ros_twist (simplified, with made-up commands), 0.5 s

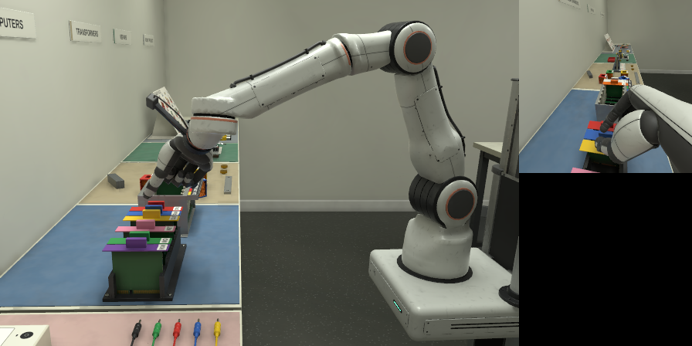R 727 -54 185, 59 -12 -80, -16 -99 3, 1, tips 21 50 176, 23 83 178, 9 62 105, -14 57 94, -30 56 84. Camera 566 961 492, -8 -96 -26, -100 8 2

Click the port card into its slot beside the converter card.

twist: {linear: {x: 0.007, y: 0.217, z: -0.025}, angular: {x: 0.05, y: 0.00, z: 0.01}}
gripper: {position: 0.001}
thumb: {thumb_x: 0.000, thumb_y: 0.000, thumb_z: 0.000}
index: {index_x: 0.000, index_y: 0.000, index_z: 0.000}
middle: {middle_x: 0.000, middle_y: 0.000, middle_z: 0.000}
ring: {ring_x: 0.000, ring_y: 0.000, ring_z: 0.000}
little: {little_x: 0.000, little_y: 0.000, little_z: 0.000}
